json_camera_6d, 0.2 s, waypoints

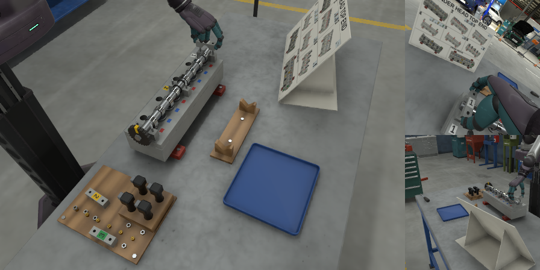R 13 -306 966, 10 56 82, 90 31 -32, 63, tips 15 7 125, 24 85 125, 7 85 125, -10 42 56, -22 42 51. Base. Camera 1568, -5 -64 -76
{"arm": {"position": [0.013, -0.306, 0.966], "rotation": [0.433, -0.770, 0.468, 0.895, 0.308, -0.321], "gripper": 0.063, "thumb": [0.015, 0.007, 0.125], "index": [0.024, 0.085, 0.125], "middle": [0.007, 0.085, 0.125], "ring": [-0.010, 0.042, 0.056], "little": [-0.022, 0.042, 0.051]}, "base": [0.000, 0.000, 0.000]}

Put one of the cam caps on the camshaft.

{"arm": {"position": [0.014, -0.302, 0.972], "rotation": [0.433, -0.771, 0.467, 0.895, 0.309, -0.321], "gripper": 0.048, "thumb": [0.016, 0.028, 0.123], "index": [0.023, 0.074, 0.125], "middle": [0.006, 0.074, 0.124], "ring": [-0.011, 0.042, 0.056], "little": [-0.021, 0.041, 0.052]}, "base": [0.000, 0.000, 0.000]}
